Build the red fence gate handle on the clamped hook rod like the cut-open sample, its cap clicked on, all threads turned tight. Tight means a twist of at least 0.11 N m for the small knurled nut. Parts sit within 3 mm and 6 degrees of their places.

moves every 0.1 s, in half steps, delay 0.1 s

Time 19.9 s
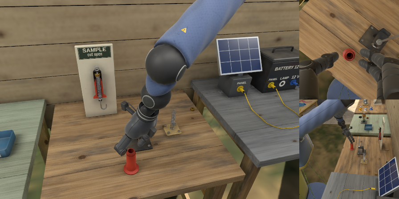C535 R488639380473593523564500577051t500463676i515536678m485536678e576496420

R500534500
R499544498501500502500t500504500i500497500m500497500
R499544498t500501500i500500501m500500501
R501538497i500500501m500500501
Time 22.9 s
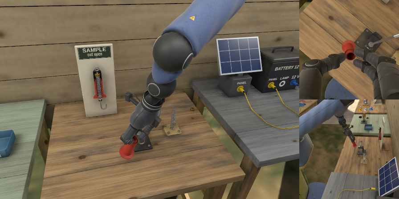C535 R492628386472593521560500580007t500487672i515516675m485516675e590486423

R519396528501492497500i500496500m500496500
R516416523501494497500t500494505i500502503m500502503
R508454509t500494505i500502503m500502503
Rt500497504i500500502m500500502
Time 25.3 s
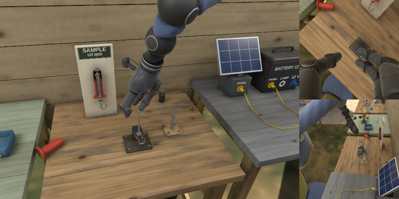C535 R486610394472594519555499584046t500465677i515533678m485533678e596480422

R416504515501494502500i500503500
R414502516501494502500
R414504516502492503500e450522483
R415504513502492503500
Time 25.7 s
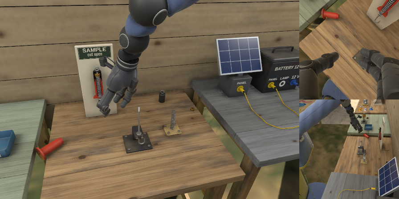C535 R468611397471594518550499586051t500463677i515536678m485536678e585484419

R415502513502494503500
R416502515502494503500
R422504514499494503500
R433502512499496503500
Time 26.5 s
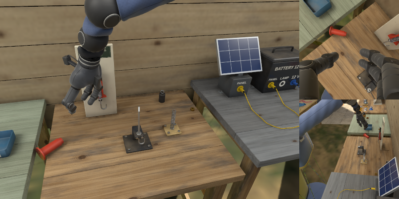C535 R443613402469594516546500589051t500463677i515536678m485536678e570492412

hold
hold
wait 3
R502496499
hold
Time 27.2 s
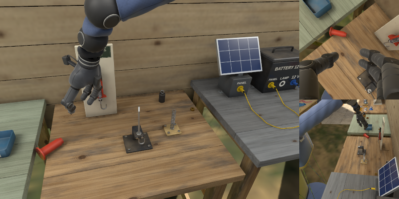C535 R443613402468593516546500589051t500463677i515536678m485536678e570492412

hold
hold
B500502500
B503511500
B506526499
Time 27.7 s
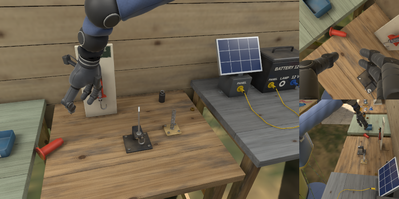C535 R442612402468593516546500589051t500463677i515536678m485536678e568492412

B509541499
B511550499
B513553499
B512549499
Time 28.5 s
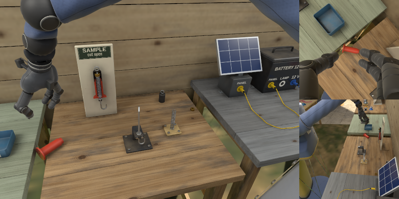C535 R411613395469594517546500589051t500463677i515536678m485536678e539492404

hold
hold
hold
hold
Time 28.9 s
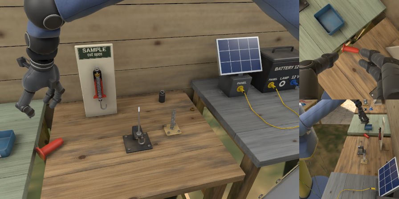C535 R412613395468593516546500589051t500463677i515536678m485536678e539492404

hold
hold
R501508502500502500500
R499520505499508498500
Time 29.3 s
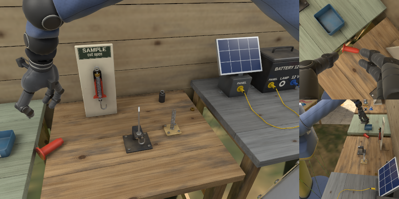C535 R412614395468593516547500588051t500463677i515536678m485536678e539493404

R496534509496524493500
R494540510493542488500
R493544509487558487500
R493544511485568486500
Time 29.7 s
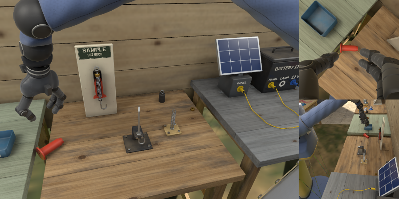C535 R411622398480596518569501572051t500463677i515536678m485536678e530501401

R495544512482572485500
R496544514480574486500
R496544514479574492500
R498544513478572494500
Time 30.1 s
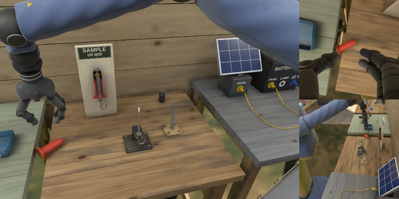C535 R410632401497600509596500527051t500463677i515536678m485536678e519517398

R499544514476572498500
R499544514475572501500e499562522
R502544515477572504500e518556538
R503542512479570508500
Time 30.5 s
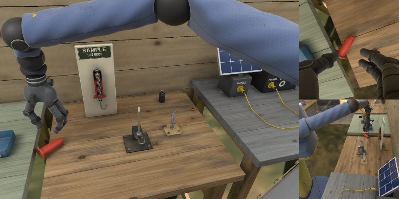C535 R410641403499600494598500480051t500463677i515536678m485536678e518528401

R503544510482562508500
R503544510486548508500
R500536504492528507500
R500526500496514505500
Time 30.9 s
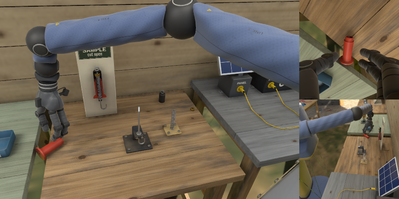C535 R409651405489598484581500442051t500463677i515536678m485536678e527543414

R501512497
hold
hold
hold
R499508498
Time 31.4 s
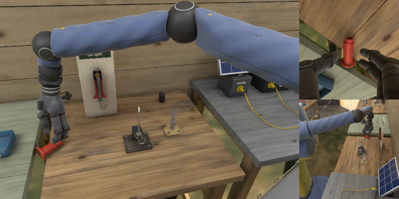C535 R409653405487598483580500440051t500463677i515536678m485536678e528545416

R499518498
R500528496
R500530496
R501530497
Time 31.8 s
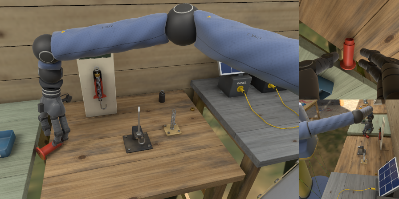C535 R409658405487598483580500440051t500463677i515536678m485536678e527548415

R502524499
R502512499
R501502497
hold
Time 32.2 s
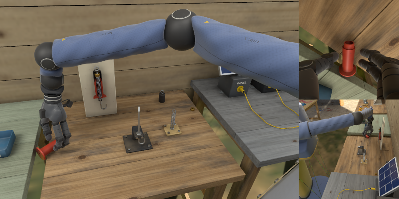C535 R409662405487598483580500440051t500463677i515536678m485536678e527551415

hold
R501500497t500502500i500498500m500499500
R501502497502498499500t500508498i500494499m500494499
R501506497t500503499i500498499m500498499
R501506497t500509498i500493499m500493499
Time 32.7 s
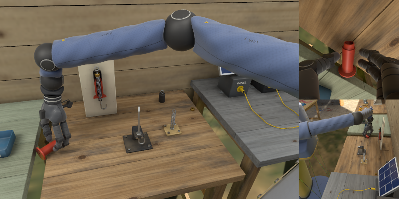C535 R409663405488598484581500441043t500468676i515532678m485532677e526551414

R502508499t500498501i500501501m500500501
R502508499i500501501m500501501
R501506497
R501504497i500501500
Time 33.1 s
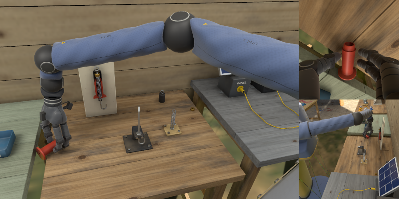C535 R409665405488598484581500441044t500466676i515532678m485532678e526552414

R502504499
R502506499
R502504499
R501496497
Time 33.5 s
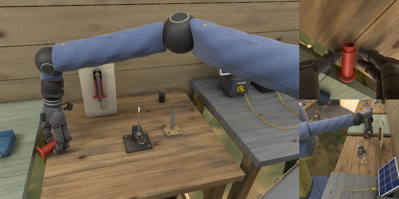C535 R409666405488598484581500441044t500466676i515532678m485532678e526553414

hold
Ri500501500
R502498499
hold
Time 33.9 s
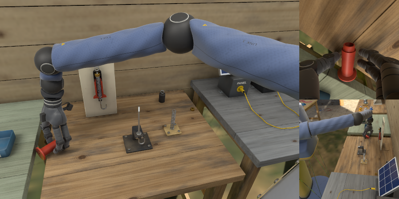C535 R409666405488598484581500441045t500466676i515533678m485532678e526553414

hold
Rt500505500i500495500m500495500
R499498498
Rt500505500i500495500m500495500
Rt500505500i500495500m500495500
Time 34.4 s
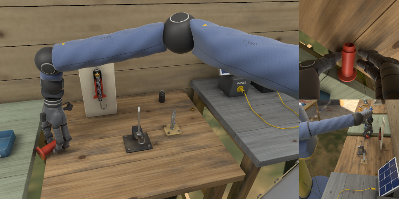C535 R409666405488598484581500441038t500469676i515530678m485529678e526553414

Rt500505500i500495500m500495500
Rt500505500i500495500m500495500
Rt500502499i500499499m500498499
Rt500509497i500494498m500494498
Rt500515494i500489496m500489496
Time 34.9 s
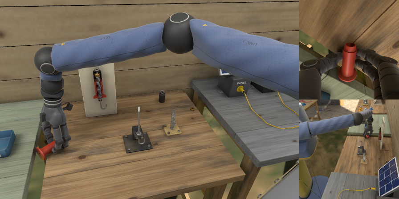C535 R409666405488598484581500441029t500474677i515526678m485525678e526553414

Rt500517494i500487496m500487496
Rt500517494i500486496m500486496
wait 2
R502488499i500487496
R502480499
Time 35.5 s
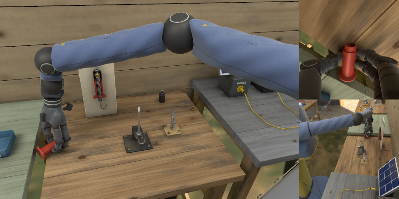C535 R409666405488598484581500441027t500475676i515525678m485524678e526552414

R501472497
R502468496
R501450497
R502432499
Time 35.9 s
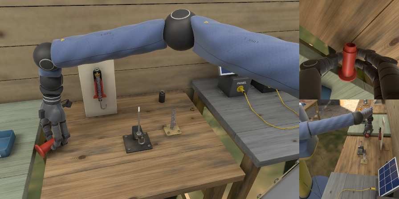C535 R409660405488598484581500441027t500475676i515525678m485524678e527548415

R503410498499506498500
R508396498497516499500
R517390497495532496500e520436507
R527394498493550492500e523418503
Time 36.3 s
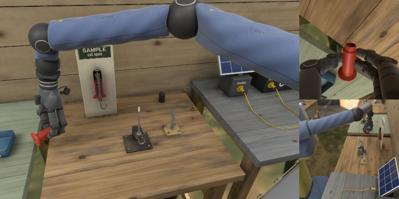C535 R410641405487598484575499434027t500475676i515525678m485524678e531536417

R536404498491564489500e531418505
R542414496490570487500e536432509
R547420498490572487500e542438512
R550426498490574487500e545442513
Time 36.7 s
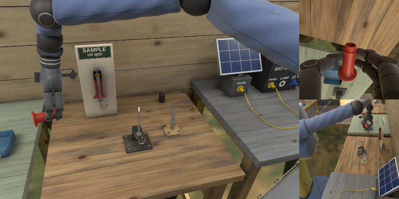C535 R417622405487598484537490408027t500475676i515525678m485524678e539519419

R557432499488574488500e551444516
R562434498487574487500e556446516
R564440499481572488500e565464527
R566446498472570488500e573492541
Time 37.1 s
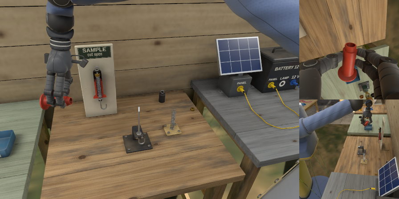C535 R430608405487598484483482403027t500475676i515525678m485524678e553508424

R567456503461564488500e581510550
R563462505452558489500e585536557
R563466505448554487500
R564470502444550484500
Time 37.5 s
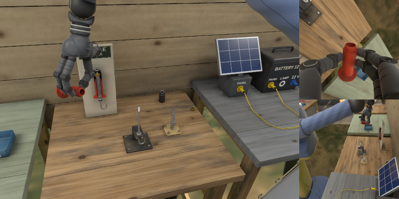C535 R443598405484592463441461429027t500475676i515525678m485524678e571514436

R564474502444548480500e579590555
R564480502442546476500e580576546
R564482499442542472500e579576539
R567486500440540468500e574596535
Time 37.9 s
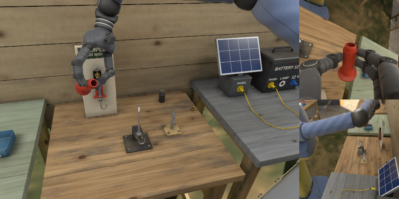C535 R455593406479577440419452467027t500475676i515525678m485524678e585526444

R568490502438536467500
R569496503439532464500
R574502500437524465500e577610520
R578510498437518468500e585606510
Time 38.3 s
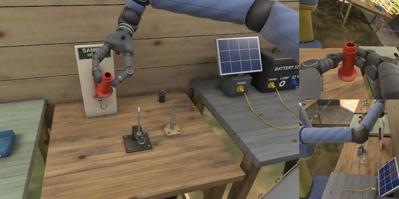C535 R471590406476549416404473512027t500475676i515525678m485524678e606553452

R573524498446512476500e581604503
R563536497460506484500
R540538497476502491500
R517532497489500497500
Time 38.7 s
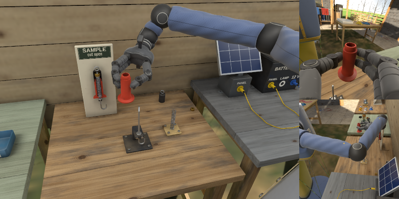C535 R486595406475524406403495525027t500475676i515525678m485524678e620571453

R502518496
hold
hold
hold
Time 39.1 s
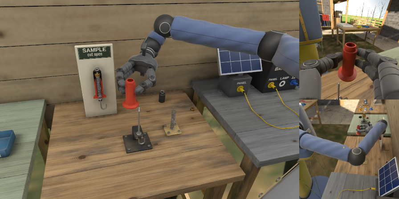C535 R487598406475521406403496525027t500475676i515525678m485524678e621573452

R511500503
R524504509
R533510513
R533516513
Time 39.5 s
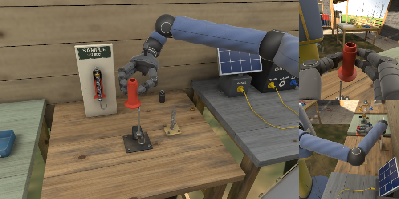C535 R491599408475521406403496525027t500475676i515525678m485524678e625572452

R521518508t500516495m500486495
R506518503
R498518497
R497522495
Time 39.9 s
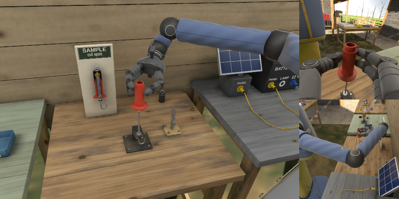C535 R494603410475521406403496525027t500475676i515525678m485524678e626572452

R500538496
R501556497
R499568498e489512497
R499574498e487510498
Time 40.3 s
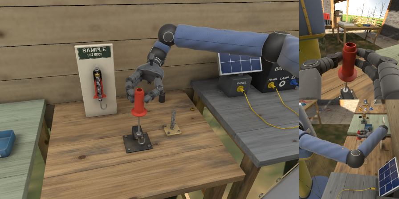C535 R494613410475521406403496525027t500475676i515525678m485524678e625575452

R500576496
R500574496
R498562497
R498546497
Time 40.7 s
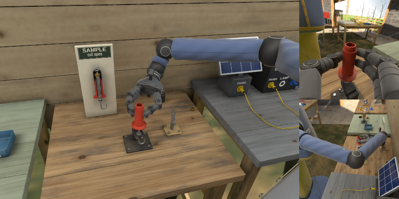C535 R494629410475521405403496525027t500475676i515525678m485524678e622580451

R501530497
R501518497
hold
R498502497
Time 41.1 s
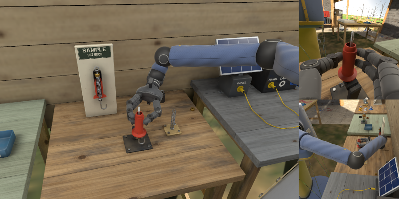C535 R494635410475521405403496525027t500475676i515525678m485524678e621581451

hold
hold
R499498498
hold
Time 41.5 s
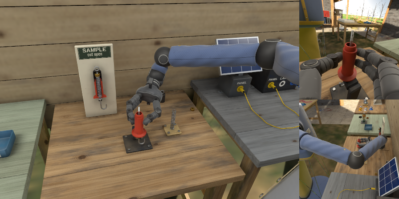C535 R494635410475521406403496525027t500475676i515525678m485524678e621581451

hold
R500498496
hold
hold
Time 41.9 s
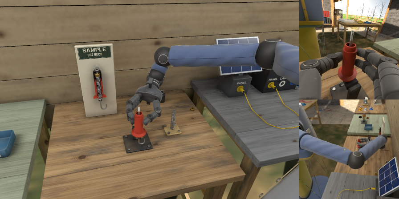C535 R494635410475521406403496525027t500475676i515525678m485524678e621581451

R499498498
hold
hold
hold
hold
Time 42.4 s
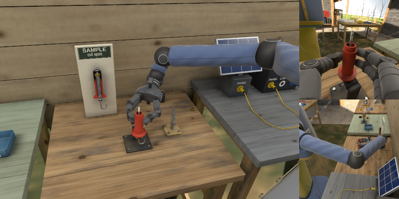C535 R494635411475521406403496525030t500473677i515526678m485525678e621581451

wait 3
Rt500511496i500492498m500491497
Rt500503499i500498499m500498499
Rt500499500i500501500m500501500
Rt500498500i500502500m500502500
Rt500497500i500503500m500503500
Rt500495500i500505500m500505500
Rt500495500i500504500
Rt500497500i500502500
hold
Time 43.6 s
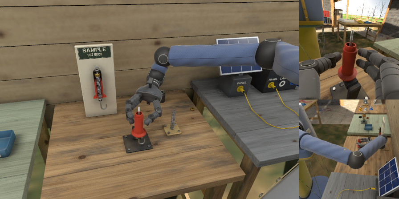C535 R494635411475521406403496525041t500467677i515531678m485531678e621581451

hold
R500494496
R501484495
R501468495505498504500
R502444496513496513500
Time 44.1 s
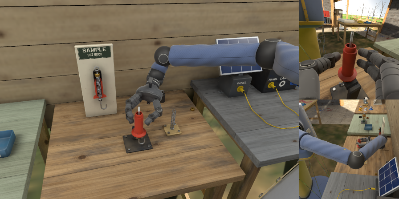C535 R494634410475521406403496525041t500467677i515531678m485531678e621581451

R502424499524492525500t500505500i500496500m500496500
R504414500537486539500
R504414500545478548500t500501500i500499500m500499500
R507422500549472552500t500506498i500496499m500495499e507370500
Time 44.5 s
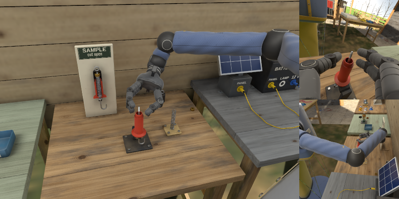C535 R495618411476535409405470514034t500471677i515528678m485528678e626563453

R508430502549468552500t500501500i500499500m500499500e508366498
R511436503548464550500t500506499i500496499m500496499
R511438503547460549500t500498501i500500501m500501501
R512438505549456548500
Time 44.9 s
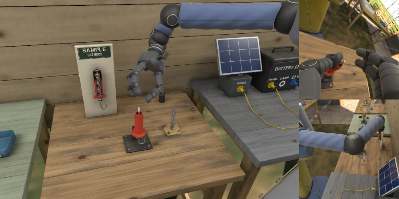C535 R497605412479556420425438477028t500475676i515526677m485525678e628536451

R513438506547452544500
R518440508544450544500
R521444508542446540500
R526446513543444537500e501382458
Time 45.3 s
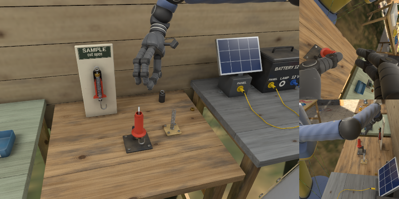C535 R501593415482573435464433435032t500472677i515527678m485527679e629512445

R528448516541440534500e502384452
R532454518540438532500e504394451
R537466523538436529500e507406452
R543478526536432525500e509416453
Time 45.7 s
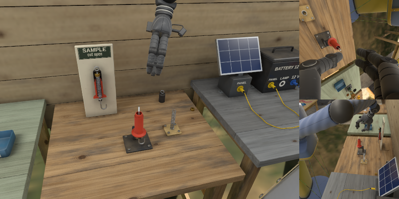C535 R508584419486586451513453413032t500472677i515527678m485527679e631489435

R544492527533430525500e510430454
R543508526531430521500
R540522525532428518500
R536534521531426517500
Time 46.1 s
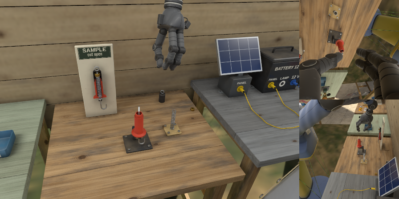C535 R517584426491594466562479424032t500472677i515527678m485527679e634477427

R531542517527426514500e494468478
R527546514525426511500e489478486
R522550513524424509500e492506507
R518554510523422507500e491516512
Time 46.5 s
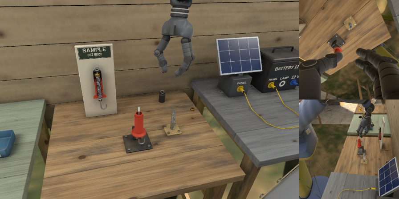C535 R524594431495598481594498466032t500472677i515527678m485527679e633473424

R517556509520422507500e494528522
R515556505518422503500e490528522
R514558504515422503500e484522516
R508564502514422501500e486538527
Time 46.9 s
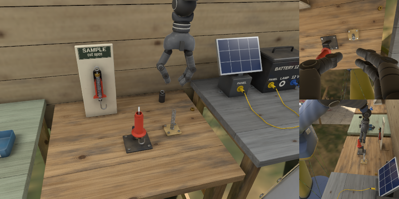C535 R527606434498600492597503523032t500472677i515527678m485527679e631477428

R506568503512424500500e486546531
R506574503509432499500e487550533
R505576501504444500500e493564539
R503568498503462501500e495564535
